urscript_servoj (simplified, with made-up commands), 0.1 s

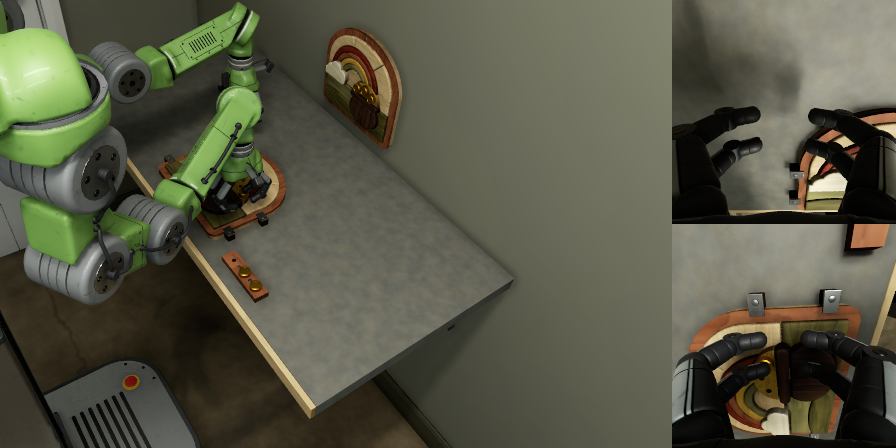R joints -32 -7 57 58 129 136 -19, 451 32 44, 0 0 -100, -100 0 0, 31, tips 18 -23 130, 18 24 131, -18 23 131, -18 -23 131. L joints 10 18 50 31 138 121 -143, 603 292 54, 0 0 -100, -2 -100 0, 45, tips 18 30 131, 18 -30 130, -18 -31 130, -18 31 130. Torso joints 764. Base. Camera -15 -805 984, 47 51 -72, 80 -58 10
right: servoj([-0.5556, -0.1271, 0.9902, 1.0062, 2.2480, 2.3753, -0.3355])
right: rq_move(192)
right: set_thumb([0.018, -0.023, 0.130])
right: set_index([0.018, 0.024, 0.131])
right: set_middle([-0.018, 0.023, 0.131])
right: set_ring([-0.018, -0.023, 0.131])
left: servoj([0.1770, 0.3079, 0.8709, 0.5378, 2.4153, 2.1177, -2.4915])
left: rq_move(164)
left: set_thumb([0.018, 0.030, 0.131])
left: set_index([0.018, -0.030, 0.130])
left: set_middle([-0.018, -0.031, 0.130])
left: set_ring([-0.018, 0.031, 0.130])
set_torso([0.764])
set_base([0.000, 0.000, 0.0000])

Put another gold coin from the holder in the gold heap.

right: servoj([-0.4706, -0.3871, 1.1183, 1.1617, 2.2136, 2.4229, -0.4634])
right: rq_move(193)
left: servoj([0.1773, 0.3078, 0.8705, 0.5382, 2.4155, 2.1166, -2.4913])
left: set_thumb([0.018, 0.031, 0.131])
left: set_index([0.018, -0.031, 0.130])
set_base([0.000, 0.000, -0.0002])
